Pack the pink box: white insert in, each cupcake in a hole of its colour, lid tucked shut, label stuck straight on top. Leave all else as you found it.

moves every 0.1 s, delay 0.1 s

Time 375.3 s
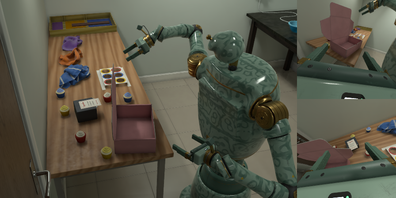C534 R472683627416550478482511598110e570673686 L541718501433508574574511566110e643745455

hold
B500499500
B499497500
B498494500
R500500501 B497491500
B497488499
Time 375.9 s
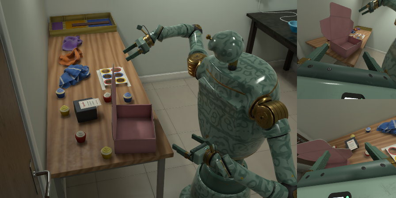C534 R472683628416550478482511598110e569673687 L540718502433508574574511566110e642745456

B496485499
B495483499
B494480500
B493476499
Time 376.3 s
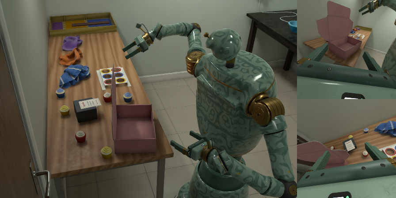C534 R470683634416550479482511598110e568673693 L539719508433508574575511566110e641745462

B492473499
B491471499
B491469499
B490467499
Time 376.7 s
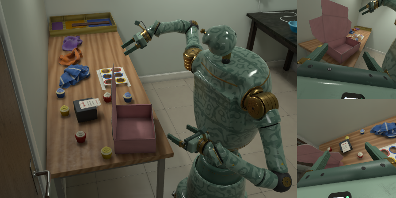C534 R468683646416550479482511598110e566673704 L536719519434508574575511566110e638745473

B489465498
B489462498
B488459498
B488458499
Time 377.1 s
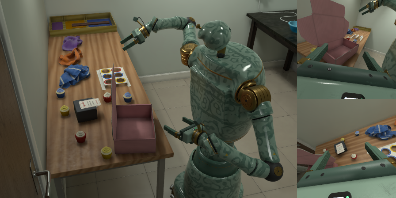C534 R465683661416550479482511598110e563673719 L532719534434508575575511565110e634745487

B487456499
L501499500 B487455498
B486453498
B486452498
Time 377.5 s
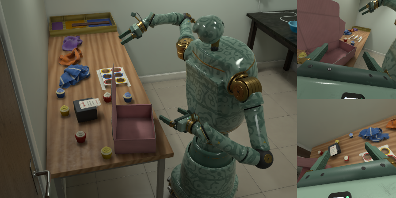C534 R461683680416550479483511598110e559673738 L528719553434508575575511565110e629745506

B485450498
B485449498
B485448498
B485448498
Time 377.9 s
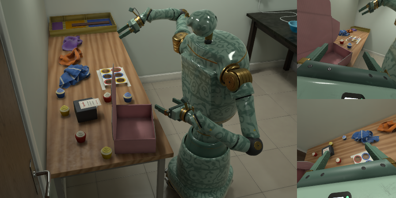C534 R457683701416550480483511598110e555673759 L523718574435508575576511564110e624745526

B484447498
B484447498
B484448498
B484447498
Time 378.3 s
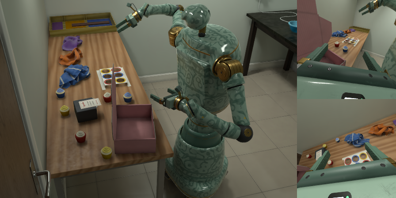C534 R452683725416550480484511598110e551673781 L518718597435508576576511564110e618745548

B485447498
B485447498
B485448498
B485449498
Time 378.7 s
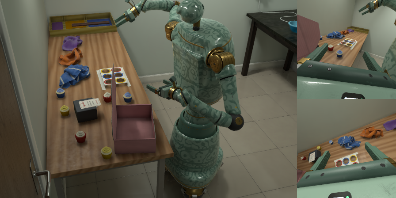C534 R448683748416550481485511598110e547673804 L512718620436508576576511564110e613745571

B485450498
B485451498
B486452499
B486453499
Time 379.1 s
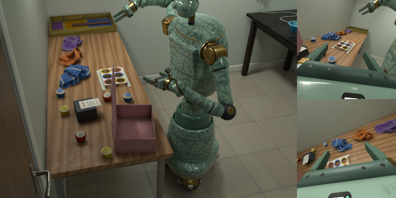C534 R444683770415550481485511598110e543673826 L508718642436508576577511563110e608745592

B486454498
B487456498
B488458498
B488460499
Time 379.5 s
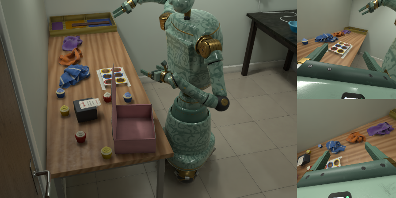C534 R440683791415550482486511598110e540673845 L504718662436508577577511563110e604745611

B489462499
B490465499
B490467498
B491469498
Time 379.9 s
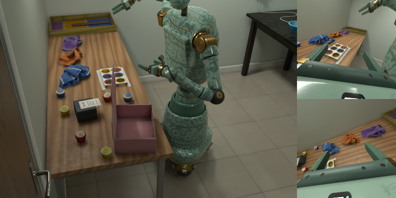C534 R437683807415550482486511598110e537673862 L500718679437508577577511563110e600745628

B492472499
B492474499
B493477499
B494479499
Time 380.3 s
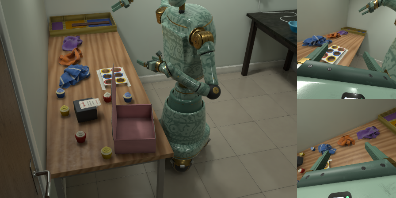C534 R435683820415550482486511598110e536673874 L497718691437508577578511562110e597745640

B495483500
B496485500
B497488500
B497491499
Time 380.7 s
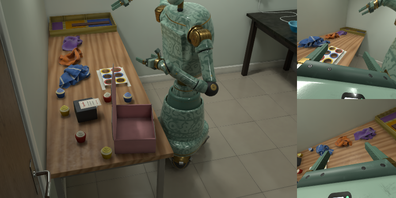C534 R434683828415550482486511598110e534673882 L496718699437508577578511562110e596745648

B498495499
hold
hold
hold
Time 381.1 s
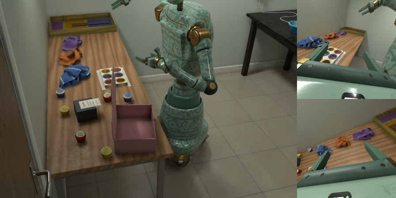C534 R433683831415550483487511598110e534673885 L495718702437508577578511562110e595745650

hold
hold
L493500504497498503460
L485501508494496507460
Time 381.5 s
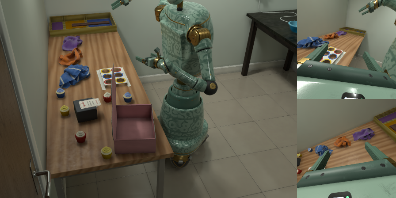C534 R433683831415550483487511598110e534673885 L495718702437508577578511562110e595745650

L475501515490493512460
L467502519486491515481e471522526
L461501523483489518500e465526536
L458501524482488520500e465525544
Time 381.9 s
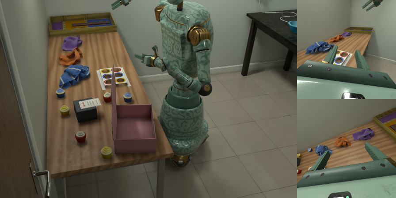C534 R433683831415550483487511598110e534673885 L488719706431508572571527565054e586751656

L457501525482488521500e467522549
L458501524482488521500
L462499524482489521500
L466498523482490521500
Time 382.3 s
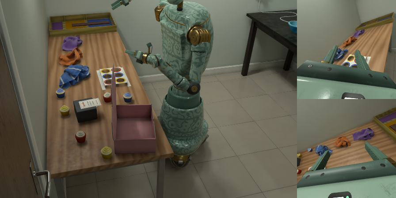C534 R433683831415550483487511598110e534673885 L468720717417501556544564563054e572760675

L471497521481491522500
L475496520481492522500
L480494518481494522500
L484493517481496523500
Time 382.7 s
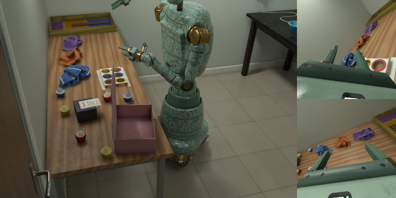C534 R433683831415550483487511598110e534673885 L456719724412490547517585549054e564761687

L487493516481497523500
L490492515481498522500
L494491514480499522500
L497491514480499522500
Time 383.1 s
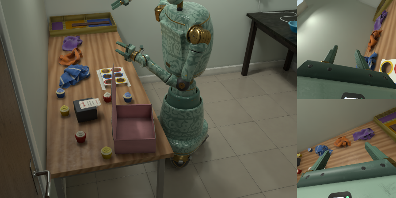C534 R433683831415550483487511598110e534673885 L449715732416473547481596521054e557758680

L498491513480500522500
L499492513481501522500
L500493512481502522500
L502495512480503522500
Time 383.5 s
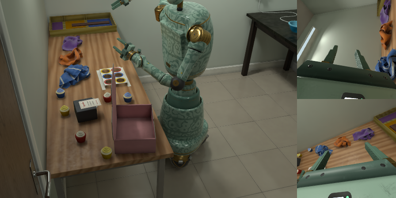C534 R433683831415550483487511598110e534673885 L448712738426463556451587494054e547749668

L503497511480503522500
L503499510480504521500
L503501509480505521500
L504503508480506521500
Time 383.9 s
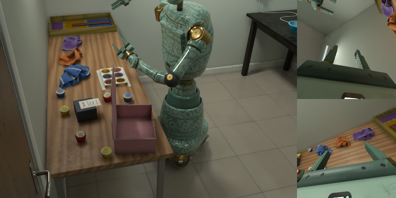C534 R433683831415550483487511598110e534673885 L449711742439460568429567476054e538736659

L506506508480506521500
L506507507480506520500
L507509506480507520500
L507511505480508520500
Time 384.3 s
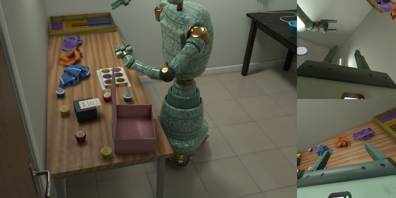C534 R433683831415550483487511598110e534673885 L450713746456466583412534467054e530724655

L508514504480509519500
L508515503479509519500
L508515502479509519500
L508515501479509519500
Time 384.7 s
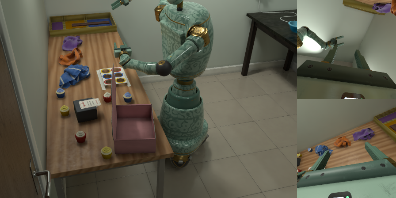C534 R433683831415550483487511598110e534673885 L454719748476485596403494475054e525714654

L507516500479509519500
L505516499479509519500
L503516496478509518500
L501516494477508518500
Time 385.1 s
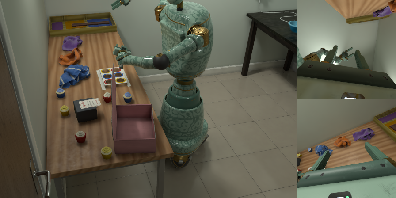C534 R433683831415550483487511598110e534673885 L456725748489510599407463494054e520703654

L500516492477508517500
L498516490477508516500
L496516487476508516500
L494516485475507515500
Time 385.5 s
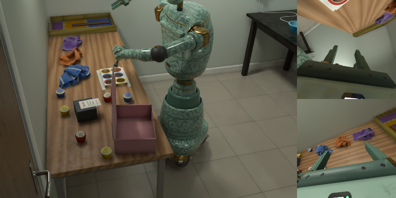C534 R433683831415550483487511598110e534673885 L456733745495539592420443520054e517691655

L492515482475507515500
L489514480475506514500
L487514478474506514500
L486514476474505513500
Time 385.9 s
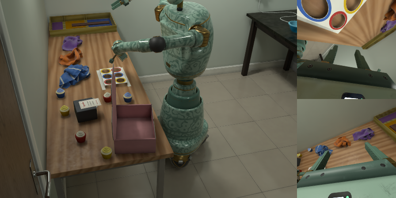C534 R433683831415550483487511598110e534673885 L453739738492567573436440548054e515678660

L486513475474505513500
L485512474474505513500
L485511474474505513500
L484511474473505514500
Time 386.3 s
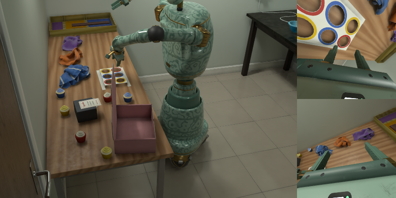C534 R433683831415550483487511598110e534673885 L448745729483586549450450570054e513667668

L484511474473505514500e497478531
L485510474473505513500e497485529
L485509475474505513500e495493527
L485509477476504513500e495497526
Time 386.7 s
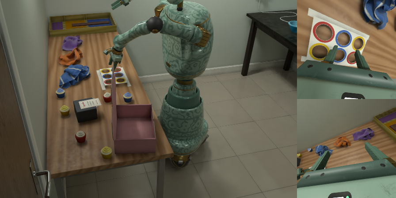C534 R433683831415550483487511598110e534673885 L440750716466593512465476590054e511658679

L488506482481503511500e496499521
L492504488486503507500e497502513
L496502493492501504500
hold
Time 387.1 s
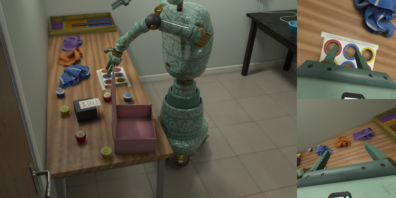C534 R433683831415550483487511598110e534673885 L435753709454588490472496596054e509658687

hold
hold
L501507500e499506495
L501513499e496514491
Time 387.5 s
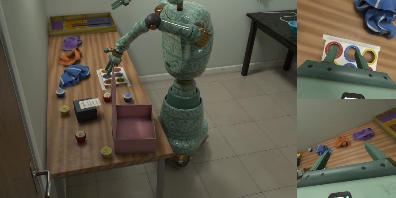C534 R433683831415550483487511598110e534673885 L435753707452586486472500596054e509658688

L501518498e496518490
L501518499e496520489
L502518499e496521489
L502519498e497520491
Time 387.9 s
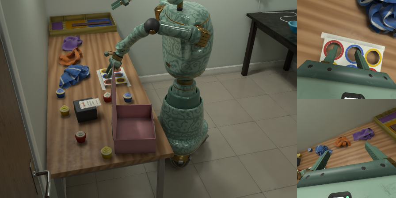C534 R433683831415550483487511598110e534673885 L435760707452587486472500596054e508665684

L501517499e497519493
L501514499e498515495
L501509500e499510497
L500502500500500500500
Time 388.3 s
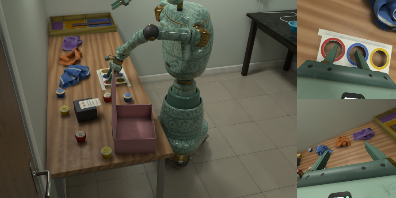C534 R433683831415550483487511598110e534673885 L435767706452587486472500596054e506672681

hold
L501500500500500500497
L500500500500500500496
hold
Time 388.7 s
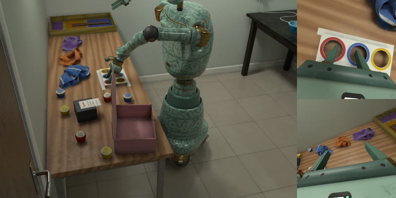C534 R433683831415550483487511598110e534673885 L435768706452587486472500596051e506673681

L500499500500500500497
hold
L501499500500500500497
hold
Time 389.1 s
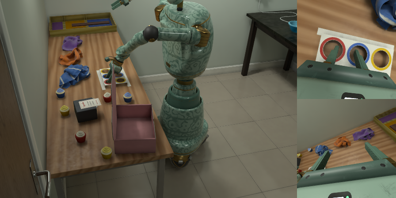C534 R433683831415550483487511598110e534673885 L435768706452587486472500596047e506673681

L501499500500500500497
L500500500
L500500500500500500497
hold
